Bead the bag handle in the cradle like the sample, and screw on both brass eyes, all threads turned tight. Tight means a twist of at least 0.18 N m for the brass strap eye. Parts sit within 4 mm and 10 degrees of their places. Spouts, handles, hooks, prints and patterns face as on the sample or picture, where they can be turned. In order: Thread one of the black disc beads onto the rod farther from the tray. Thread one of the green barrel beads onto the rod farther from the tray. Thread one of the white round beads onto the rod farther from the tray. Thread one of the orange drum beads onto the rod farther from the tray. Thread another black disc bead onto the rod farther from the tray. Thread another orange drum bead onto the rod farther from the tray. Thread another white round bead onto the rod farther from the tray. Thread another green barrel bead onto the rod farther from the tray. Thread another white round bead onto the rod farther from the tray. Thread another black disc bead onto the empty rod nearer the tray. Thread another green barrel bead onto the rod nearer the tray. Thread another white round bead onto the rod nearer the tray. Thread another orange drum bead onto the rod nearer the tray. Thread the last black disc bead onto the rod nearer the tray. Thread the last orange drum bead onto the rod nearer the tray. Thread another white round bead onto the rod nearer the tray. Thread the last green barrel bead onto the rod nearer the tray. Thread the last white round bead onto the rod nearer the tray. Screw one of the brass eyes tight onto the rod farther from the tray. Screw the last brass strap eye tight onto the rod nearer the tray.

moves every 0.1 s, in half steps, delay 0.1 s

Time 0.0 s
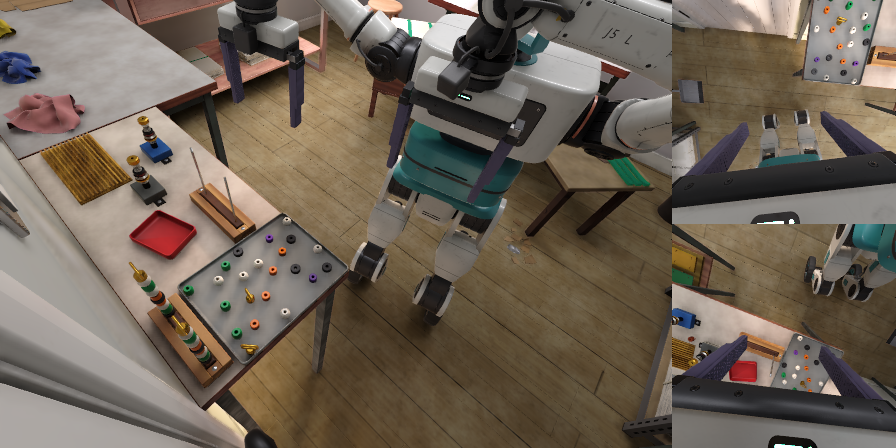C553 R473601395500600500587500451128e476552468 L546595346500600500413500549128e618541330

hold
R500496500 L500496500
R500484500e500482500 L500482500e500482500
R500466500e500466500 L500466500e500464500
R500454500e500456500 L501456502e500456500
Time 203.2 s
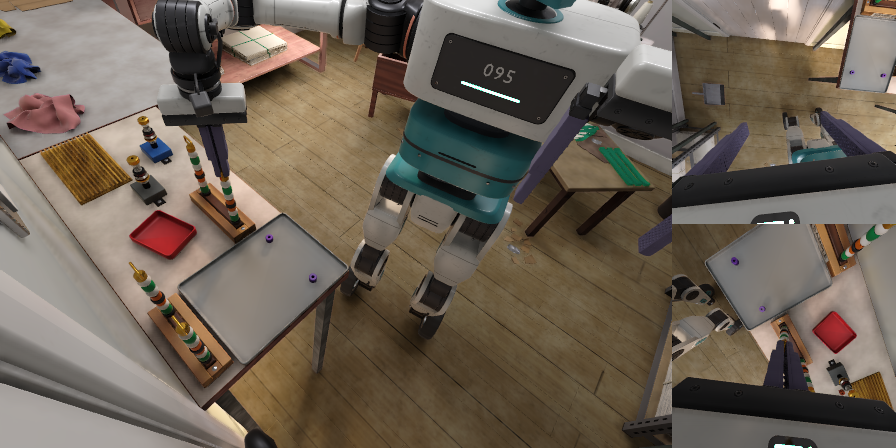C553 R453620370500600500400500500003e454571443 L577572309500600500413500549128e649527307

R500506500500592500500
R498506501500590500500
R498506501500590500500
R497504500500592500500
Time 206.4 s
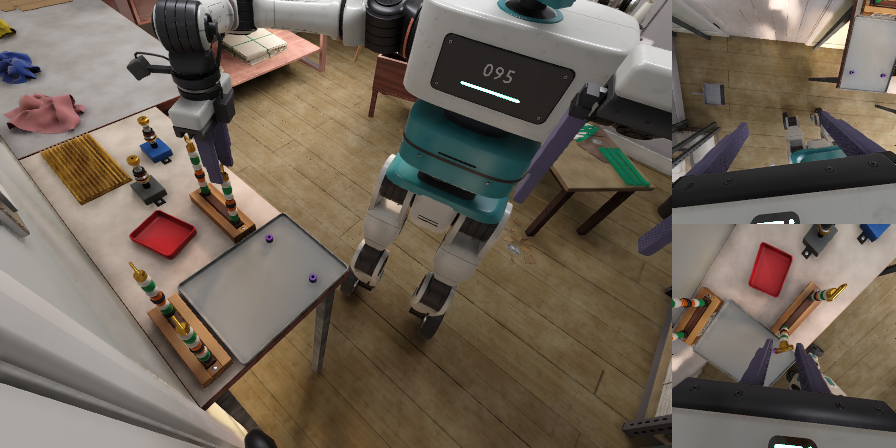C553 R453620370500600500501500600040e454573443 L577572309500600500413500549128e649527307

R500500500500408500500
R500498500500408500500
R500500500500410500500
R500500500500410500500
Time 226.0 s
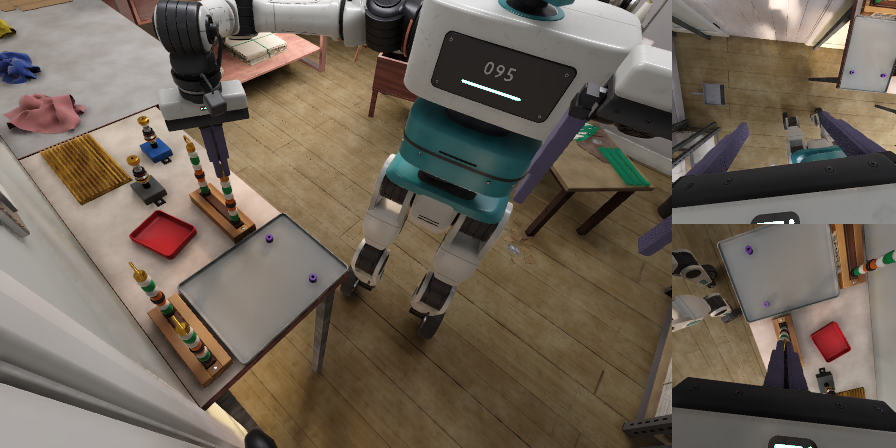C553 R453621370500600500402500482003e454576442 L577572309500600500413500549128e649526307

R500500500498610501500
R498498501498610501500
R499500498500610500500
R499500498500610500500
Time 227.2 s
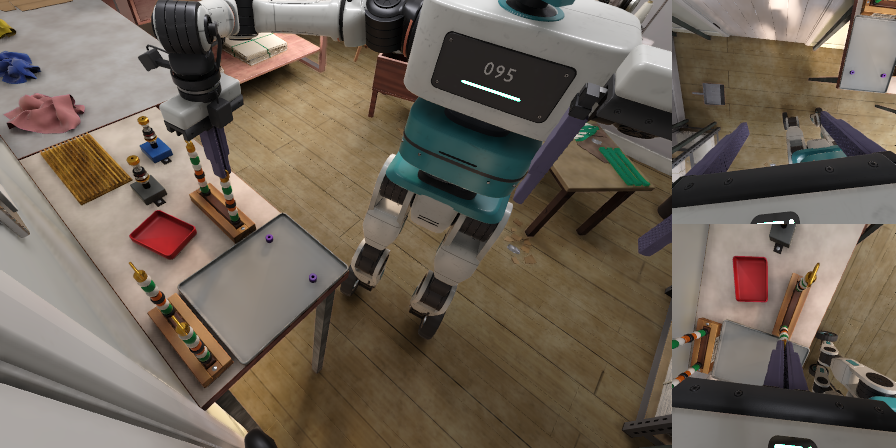C553 R453621370500600500569500572003e454576442 L577572309500600500413500549128e649526307

R500500500501596502538
R500500500501552502500
R500500500500516500500
R500500500500502500500
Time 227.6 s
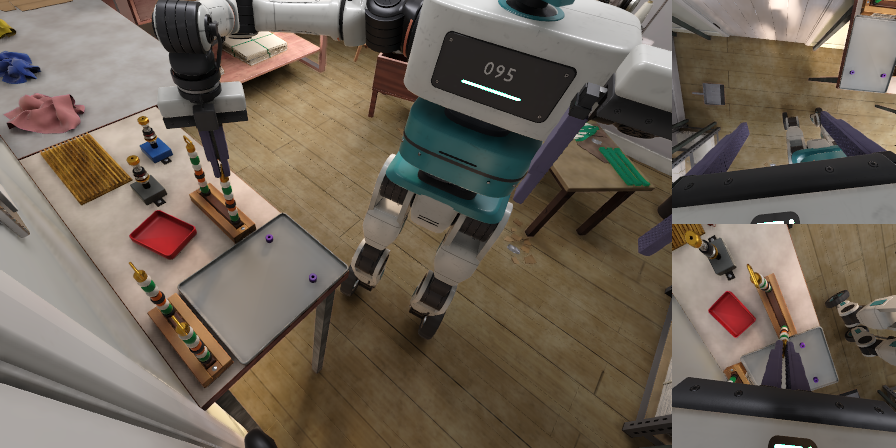C553 R453621370500600500597500525028e454575442 L577572309500600500413500549128e649526307

hold
hold
R500500500500486500500
R500500500500444500500
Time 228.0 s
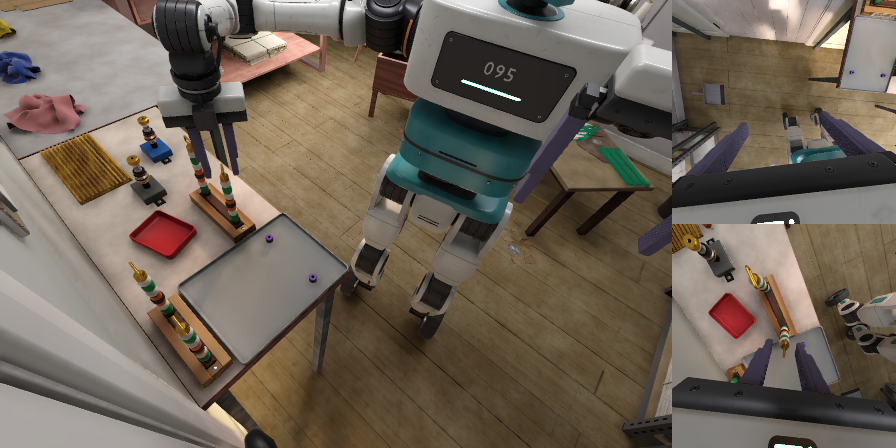C553 R453621370500600500596500527041e454575442 L577572309500600500413500549128e649526307

R500500500500406500500
R500500500500392500500
R500500500500392500500
R500500500500392500500
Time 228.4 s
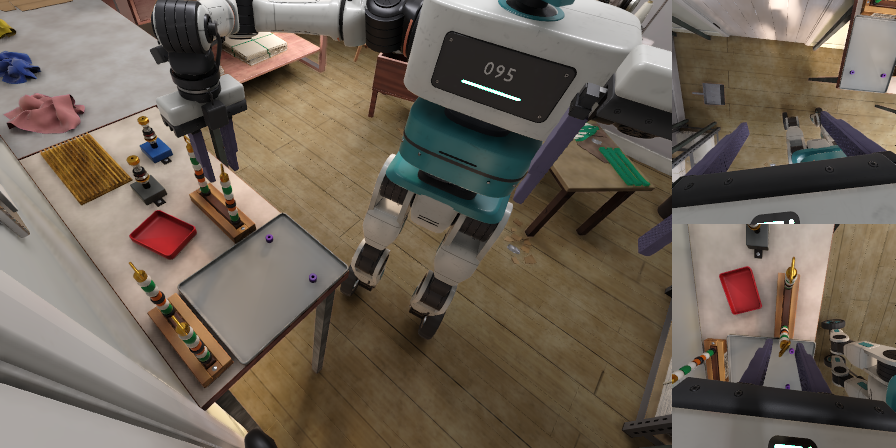C553 R453621370500600500557500582041e454576442 L577572309500600500413500549128e649526307

R500500500500390500500
R500500500500390500500
R500500500500392500500
R500500500498392501500
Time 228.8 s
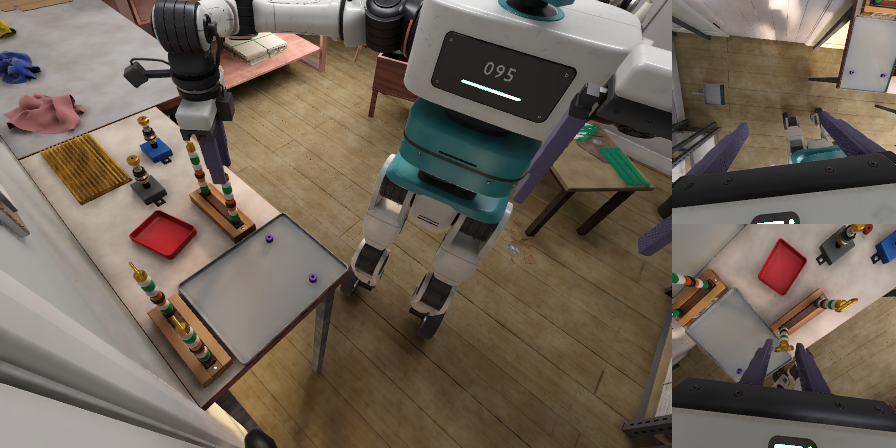C553 R453621370500600500478500597041e454576442 L577572309500600500413500549128e649526307

R500500500498390501500
R501500502500390500500e500492506
R500500500500390500500
R500498500500390500500
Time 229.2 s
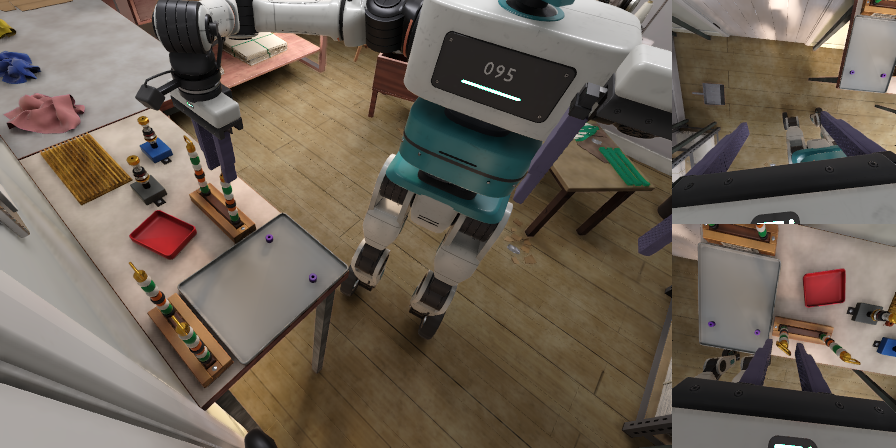C553 R453621370500600500413500548041e454575442 L577572309500600500413500549128e649526307

R500500500500392500500
R500500500500392500500
R500500500500390500500
R500500500500390500500
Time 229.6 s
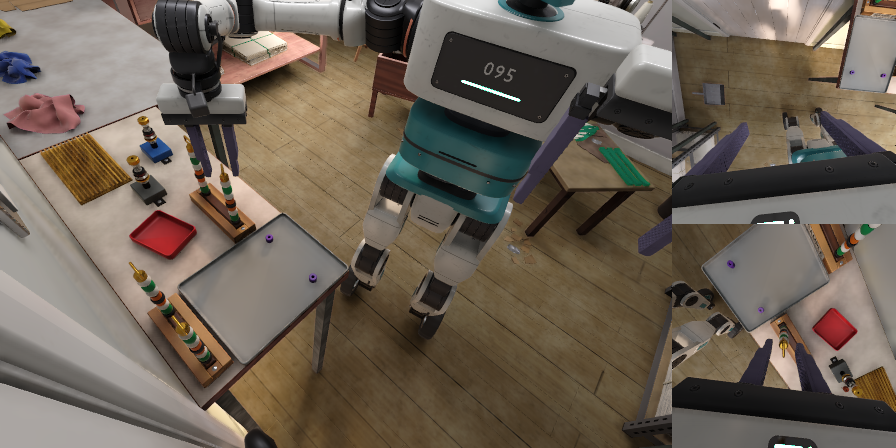C553 R453620370500600500405500468041e454575442 L577572309500600500413500549128e649526307

R500500500500390500500
R500500500500390500500
R500500500500392500500
R500500500500392500500
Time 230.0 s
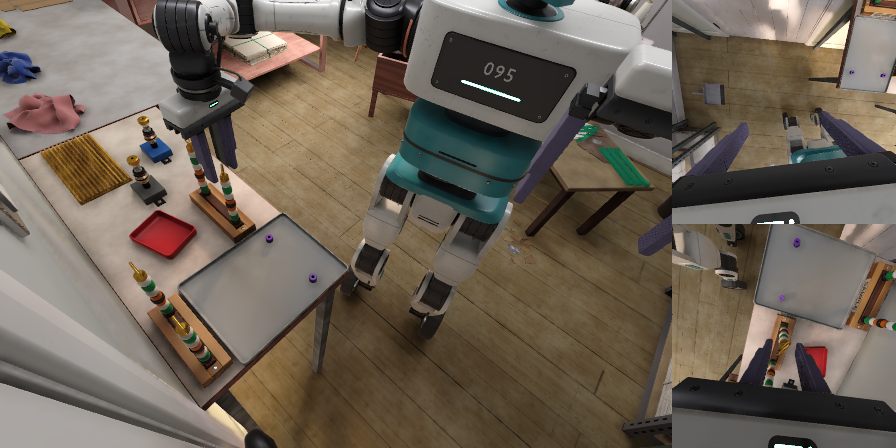C553 R453620370500600500461500408041e454575442 L577572309500600500413500549128e649526307

R500500500500390500500
R500500500500390500500
R500500500500392500500
R500500500500392500500e500494503
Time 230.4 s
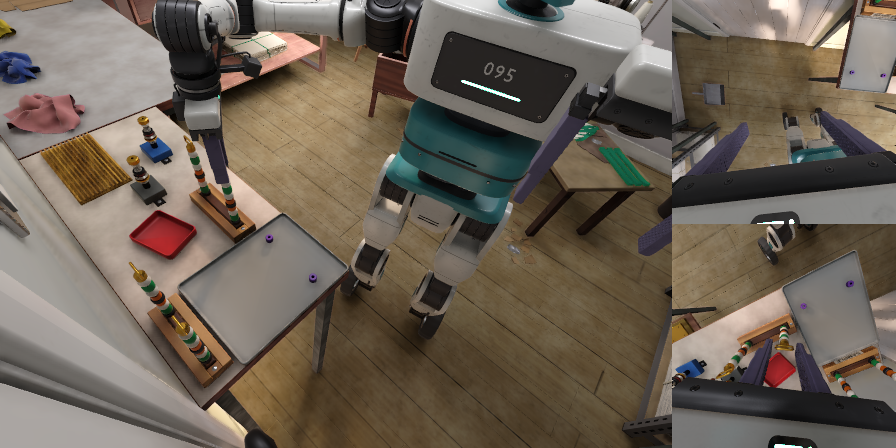C553 R453620370500600500542500409041e454575442 L577572309500600500413500549128e649526307

R500500500500390500500
R500500500501390502500
R500500500501404502500
R500500500500446500500
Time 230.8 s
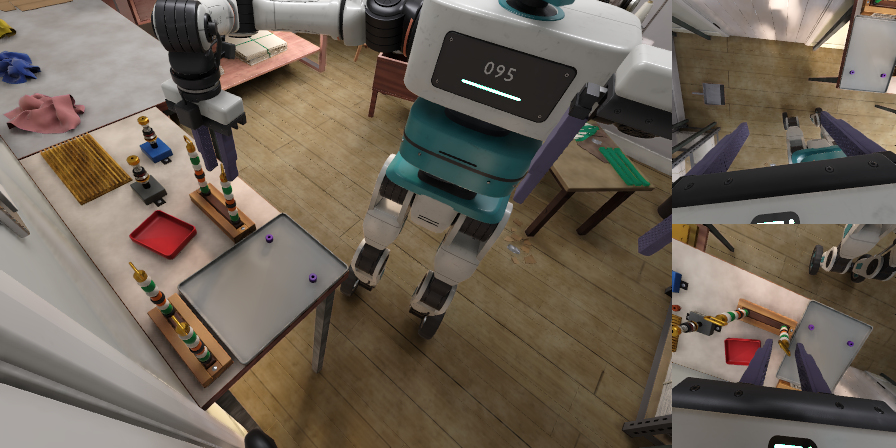C553 R453620370500600500595500469041e454575442 L577572309500600500413500549128e649526307

R500500500
hold
hold
R500500500500500500460
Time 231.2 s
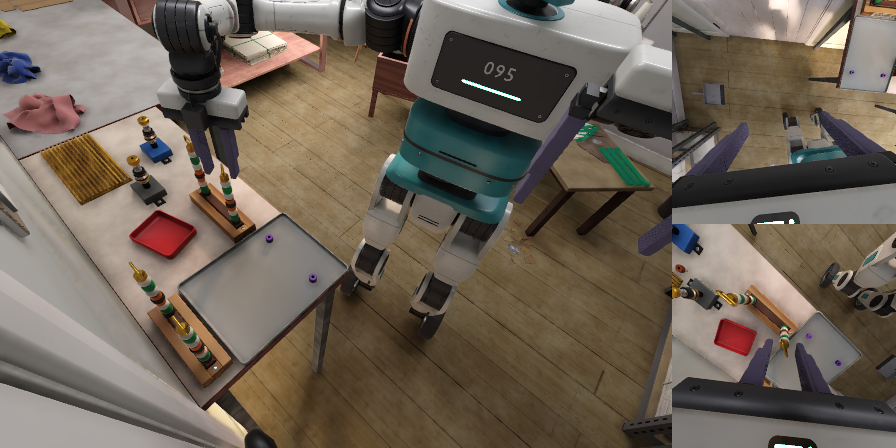C553 R453620370500600500599500484041e454575442 L577572309500600500413500549128e649526307

hold
hold
hold
hold
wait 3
